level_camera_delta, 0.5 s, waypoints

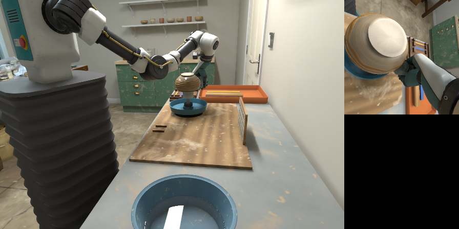R 154 276 1105, 32 94 -7, -66 27 70, 0, tips 15 47 121, 23 58 125, 4 57 125, -12 53 121, -27 55 109. Base. Camera 412, -2 36 93, 100 5 0

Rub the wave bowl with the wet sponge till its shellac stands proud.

R440464540512466490500t503519491i498483493m500492496r500500500 B500500500
